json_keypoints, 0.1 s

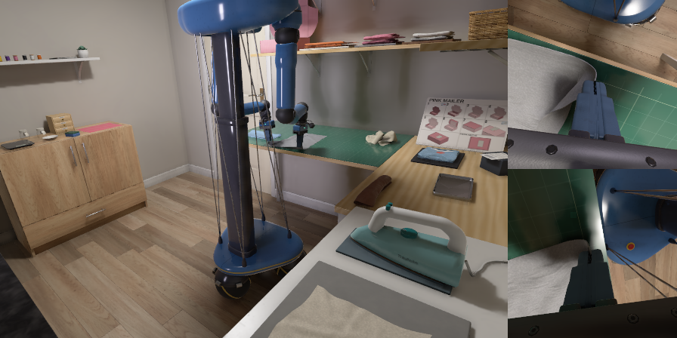R 316 -134 839, -11 0 -99, -99 0 11, 2. L 319 106 844, -1 -14 -99, -13 98 -13, 1. Base. Camera -1202 -1094 1380, 70 62 -36, 65 -76 -6
{"right": {"points": [328.9, -134.0, 958.7, 326.8, -133.6, 838.2, 304.9, -133.6, 840.6]}, "left": {"points": [320.5, 122.1, 962.7, 318.1, 116.2, 842.4, 320.8, 95.3, 845.2]}, "base": [0.0, 0.0, 0.000]}

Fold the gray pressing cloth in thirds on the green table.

{"right": {"points": [330.0, -132.8, 970.8, 333.1, -132.5, 850.2, 308.1, -132.5, 852.1]}, "left": {"points": [324.9, 127.2, 972.6, 320.7, 116.1, 852.8, 326.0, 97.1, 856.1]}, "base": [0.1, 0.2, 0.000]}
